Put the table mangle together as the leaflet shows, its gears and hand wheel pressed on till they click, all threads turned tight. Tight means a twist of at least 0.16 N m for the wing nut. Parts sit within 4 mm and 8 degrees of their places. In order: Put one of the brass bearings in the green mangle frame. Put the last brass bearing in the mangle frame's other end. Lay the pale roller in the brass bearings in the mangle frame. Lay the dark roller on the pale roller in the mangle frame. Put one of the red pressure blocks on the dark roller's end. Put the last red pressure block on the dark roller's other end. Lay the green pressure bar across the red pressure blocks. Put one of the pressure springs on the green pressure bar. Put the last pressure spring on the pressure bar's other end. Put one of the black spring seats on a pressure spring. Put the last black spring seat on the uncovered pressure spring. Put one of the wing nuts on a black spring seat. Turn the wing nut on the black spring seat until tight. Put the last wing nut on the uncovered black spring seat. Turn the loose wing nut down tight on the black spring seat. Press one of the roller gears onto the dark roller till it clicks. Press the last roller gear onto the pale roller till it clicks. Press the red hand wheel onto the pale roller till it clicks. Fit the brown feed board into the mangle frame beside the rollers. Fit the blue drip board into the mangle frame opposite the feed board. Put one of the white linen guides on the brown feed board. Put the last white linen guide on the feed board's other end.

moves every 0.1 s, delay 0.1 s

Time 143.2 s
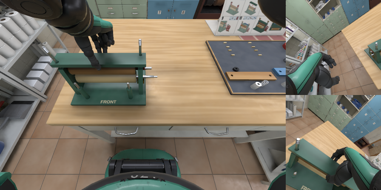C559 R468555318500600500500500600054t515510624i524579625m506579625r490543556l478541551e554505295 L388525297499600500517500401035t515478624i524428625m506428625r490460566l479460559e374525206 E500546

Rt500501500r500499507l501499504
R500498500
R500489500t500502500r500500504l500500502
R500478500r500500502
R500469499r500500502l500500502
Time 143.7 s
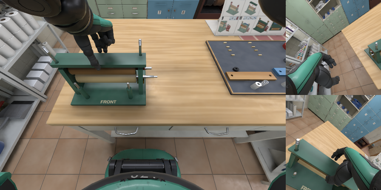C559 R468553318500600500500500600060t515509624i524584625m506584625r490541564l478540556e554505295 L388525297500600500517500401035t515478624i524428625m506428625r490460566l479460559e374525205 E500546

R500463499e498482493
R500463499l500500502
R500467500
R500475500
R500482499l501500501
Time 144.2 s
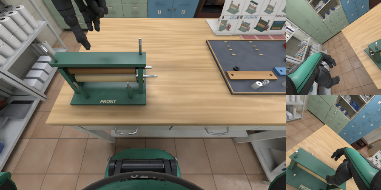C559 R468535317500600500500500600059t515510624i524584625m506584625r490541566l478539558e553497292 L388524297499600500517500401035t515478624i524428625m506428625r490460566l479460559e374525206 E500546

R500490500
hold
hold
hold
R514499500t500506500i500494500m500494500 L510500501500505500500t500496500i500505500m500504500
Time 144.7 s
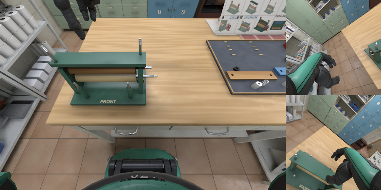C559 R468530317500600500500500600059t515510624i524584625m506584625r490541566l479539559e552495291 L388524297500600500517500401035t515478624i524428625m506428625r490460566l479460559e374525206 E500546

R529498500t500511500i500488500m500489500e529498499 L521501503500510500500t500493499i499503499m500503499
R544496501500499500500t500512500i500488500m500488500e544491493 L532502505500515500500t500499500i500502500m500502500
R552495501t500511500i500489500m500489500e552492489 L538502506500518500500t500498500i500502500m500502500
R556496500500498500500t500504500i500495500m500495500e555501488 L540502506500519500500t501489497i499507499m500506498r500500498l500500498
R557496500t500503500i500496500m500496500e553509487 L540503507500519500500t500499500i499500500m500501500r500500501l500501500
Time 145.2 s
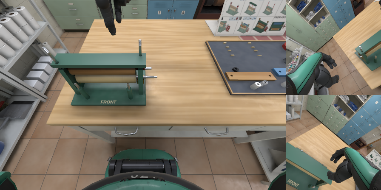C559 R484530318500600500499500600035t515522624i524571625m506571625r490541566l479539559e569494289 L399526299499600500497500400028t515475624i524431625m506431625r490460566l479460559e373525209 E500546

R557495501t500499500i499500500m500499500e552511483 L540503508500520500500t501491498i499504499m500505499r500500499l500500499
R556496502499499499500t501509498i499495499m500495499r500500499l500500499e549513480 L540503507500520500500t499506502i501497501m500497501r500500501l500500501
R556496501500498499500t500502500i500499500m500499500r500499500l500499500e547513475 L540502506500519500500m500498501
R556495501500498499500t501508498i500496499m500496499r500500499 L540502506500519499500
R557495500t499498501i500502501m500502501r500500501l500500501 L540502506500520499500
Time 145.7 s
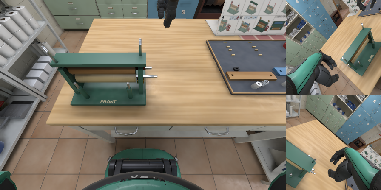C559 R517527318500600501496499600023t515528624i524566625m506566625r490540566l479539559e597499279 L423527303499600500459500409024t515472624i524433625m506433625r490460566l478461559e372523221 E500546

R556496501499499500500 L540503507500520500500
R556496501500498500500 L540503507500519500500
R555495501t500499500m500501500e531516461 L540503507500519500500
R552495501500499499500e524515465 L540502507500520500500
R546495500e520516469 L540502506500520499500
